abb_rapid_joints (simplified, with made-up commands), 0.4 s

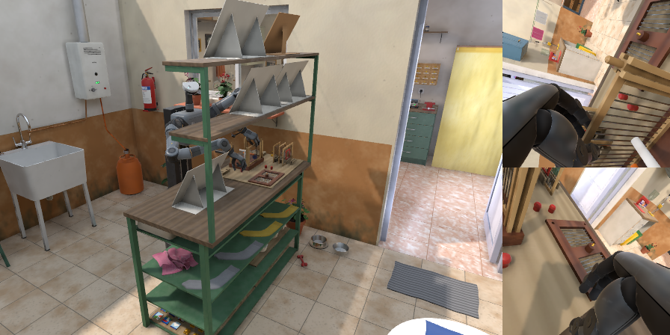R joints 37 52 -40 114 50 -67 24, 590 -124 995, 0 -1 -100, 84 55 0, 37, tips 17 20 124, 26 73 125, 6 73 125, -13 40 67. L joints 121 59 -115 112 -114 74 -110, 547 172 1090, 7 50 -86, -100 1 -7, 18, tips 17 -29 123, 25 -64 125, 6 -63 125, -13 -40 63. Torso joints 709. Base. Camera 1816 -1952 1857, -49 80 -36, 85 52 0
T_ROB_R: MoveAbsJ [37.0,52.1,-40.3,114.0,50.4,-66.6,23.7], v10, fine, tool0;
T_ROB_R: g_MoveTo 36.6;
T_ROB_R: Set_thumb [16.7,20.2,124.0];
T_ROB_R: Set_index [25.9,73.2,125.1];
T_ROB_R: Set_middle [5.6,73.3,124.7];
T_ROB_R: Set_ring [-13.1,40.0,66.7];
T_ROB_L: MoveAbsJ [121.4,59.2,-115.4,111.8,-113.6,74.5,-109.7], v10, fine, tool0;
T_ROB_L: g_MoveTo 17.7;
T_ROB_L: Set_thumb [16.6,-29.4,123.4];
T_ROB_L: Set_index [25.0,-63.8,125.0];
T_ROB_L: Set_middle [5.6,-63.4,124.5];
T_ROB_L: Set_ring [-13.2,-40.0,62.8];
Set_torso [709.2];
Set_base [0.0,0.0,0.0];

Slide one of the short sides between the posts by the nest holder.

T_ROB_R: MoveAbsJ [36.9,52.1,-40.3,114.1,50.3,-66.7,23.7], v10, fine, tool0;
T_ROB_R: g_MoveTo 36.4;
T_ROB_R: Set_thumb [16.8,20.1,124.0];
T_ROB_R: Set_index [26.2,73.0,125.3];
T_ROB_R: Set_middle [5.6,73.4,124.7];
T_ROB_R: Set_ring [-13.3,40.1,65.9];
T_ROB_L: MoveAbsJ [122.3,59.9,-115.0,111.9,-112.7,74.9,-110.8], v30, fine, tool0;
T_ROB_L: g_MoveTo 17.6;
T_ROB_L: Set_thumb [16.7,-29.2,123.4];
T_ROB_L: Set_index [25.4,-64.3,125.2];
T_ROB_L: Set_middle [5.6,-63.6,124.5];
T_ROB_L: Set_ring [-13.1,-40.0,66.7];
